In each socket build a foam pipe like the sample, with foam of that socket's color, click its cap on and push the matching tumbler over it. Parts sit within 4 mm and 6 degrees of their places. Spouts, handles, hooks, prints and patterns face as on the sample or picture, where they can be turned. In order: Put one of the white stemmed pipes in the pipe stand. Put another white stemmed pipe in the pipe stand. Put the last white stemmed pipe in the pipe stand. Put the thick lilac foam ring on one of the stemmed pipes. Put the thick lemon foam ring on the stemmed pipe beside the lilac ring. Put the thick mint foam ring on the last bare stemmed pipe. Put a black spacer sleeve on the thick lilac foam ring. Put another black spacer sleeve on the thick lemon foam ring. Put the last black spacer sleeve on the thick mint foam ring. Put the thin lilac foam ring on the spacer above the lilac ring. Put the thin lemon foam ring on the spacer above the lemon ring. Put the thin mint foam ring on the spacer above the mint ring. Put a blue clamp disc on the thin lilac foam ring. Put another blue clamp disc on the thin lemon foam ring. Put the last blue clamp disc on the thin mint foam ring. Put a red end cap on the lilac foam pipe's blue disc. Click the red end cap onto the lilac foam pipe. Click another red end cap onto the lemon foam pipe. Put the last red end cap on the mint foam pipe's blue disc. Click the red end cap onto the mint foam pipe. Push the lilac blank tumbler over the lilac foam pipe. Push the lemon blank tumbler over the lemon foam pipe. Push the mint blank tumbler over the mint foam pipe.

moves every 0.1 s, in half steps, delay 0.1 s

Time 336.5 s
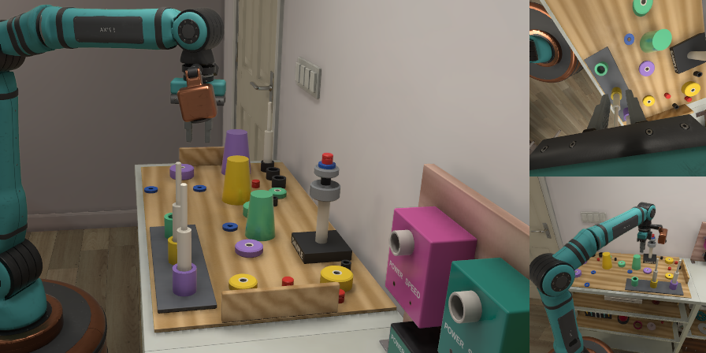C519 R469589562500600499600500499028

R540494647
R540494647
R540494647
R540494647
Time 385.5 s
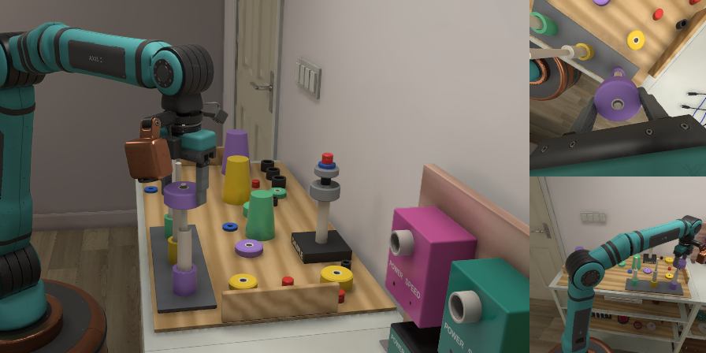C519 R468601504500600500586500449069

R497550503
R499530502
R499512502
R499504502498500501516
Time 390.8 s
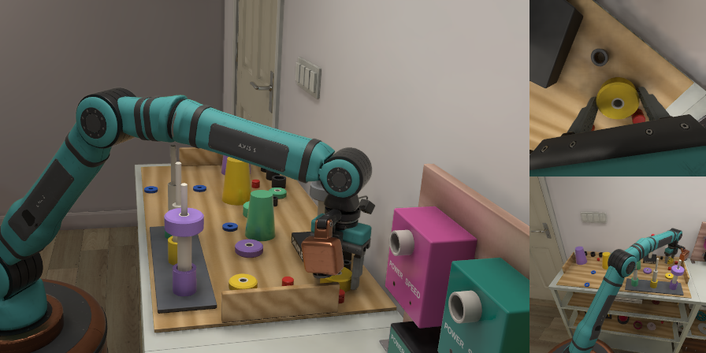C519 R543649518500600500586500449071

hold
R498498501500500500497
hold
R498498501500500500497
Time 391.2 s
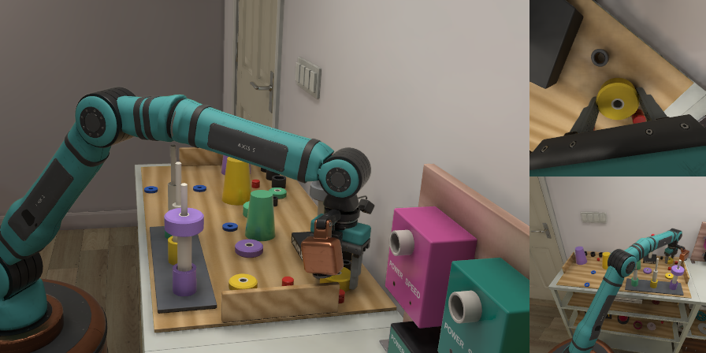C519 R543649518500600500586500449065

hold
hold
R499498502500500500497
hold
hold
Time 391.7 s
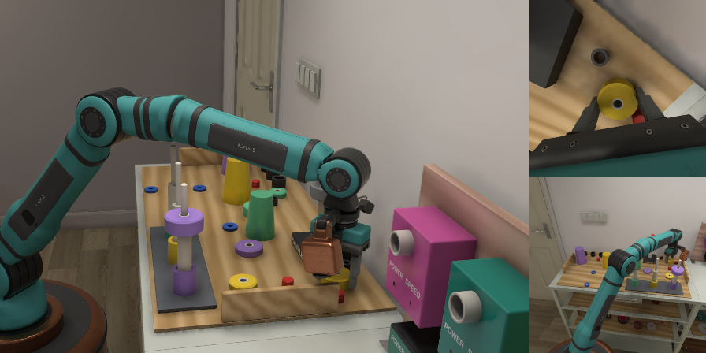C519 R543649518500600500586500449061

R498498501500500500497
R498494501
R490476503
R481452505500504500497
R455424510500508500500
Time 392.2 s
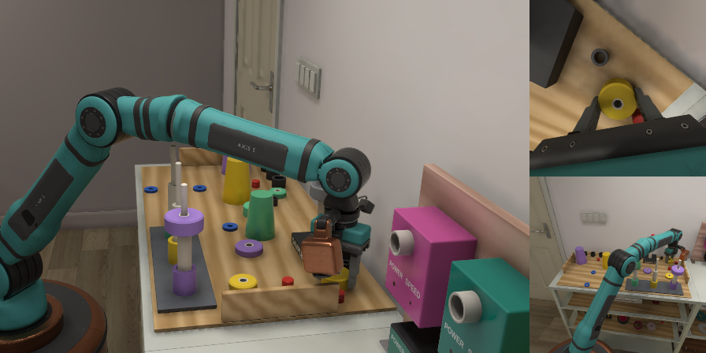C519 R543649518500600500586500449058

R429406515500512500500
R408398519500514500500
R398398522500514500497
R396400520500514500496
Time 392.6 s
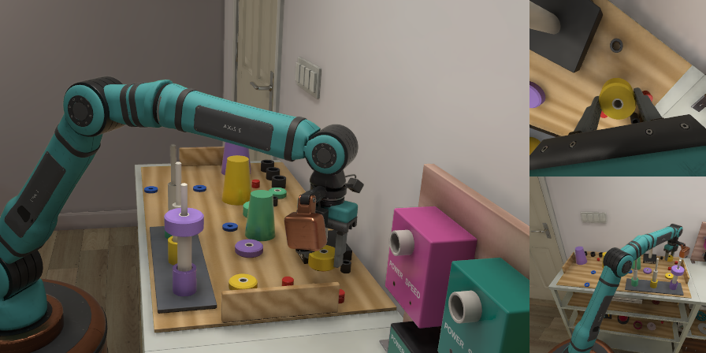C519 R534636520500600500583500445056

R394402521500514500500
R394402521500516500500
R392402521501516502500
R392402523501516502497
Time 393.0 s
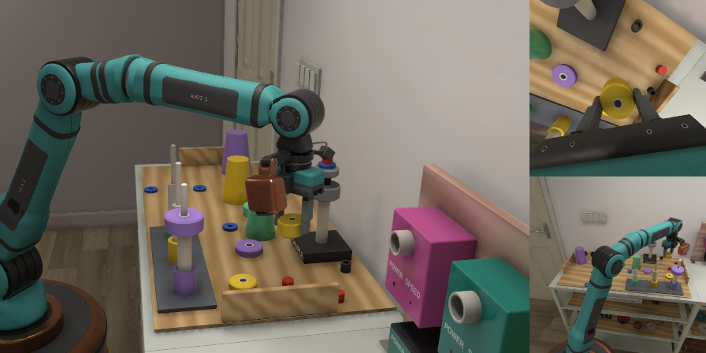C519 R517620523501600500579499438053

R392404523501516502496
R392404523500514500508
R390406522500516500500
R390408522500514500508
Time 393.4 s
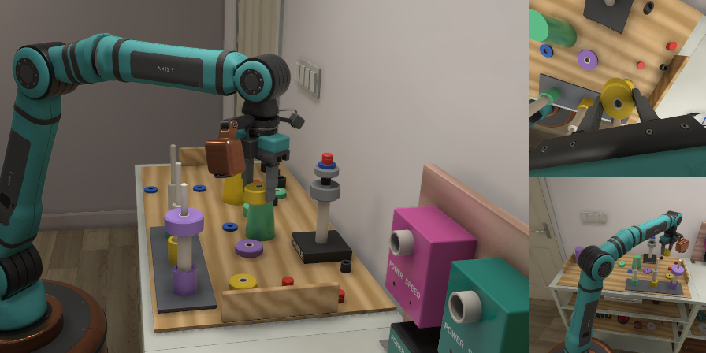C519 R500605526500600500573500431051

R388412522500516500500
R385416525501514502500
R381424526501516502500
R378446525501516502500
